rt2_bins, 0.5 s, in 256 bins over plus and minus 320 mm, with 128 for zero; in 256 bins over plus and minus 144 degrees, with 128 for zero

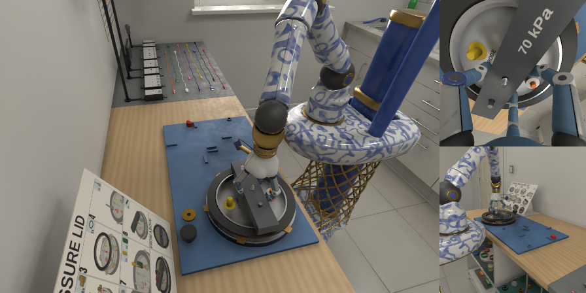R 440 278 83, 0 1 -100, -100 2 0, 64, tips 0 -48 147, 32 18 146, -30 19 146. Base. Camera 675 700 639, -20 -74 -64, -97 25 3

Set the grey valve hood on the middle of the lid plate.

0 128 128 129 128 128 128 125 128 122 128 130 131 128 125 131 129 128 128 128
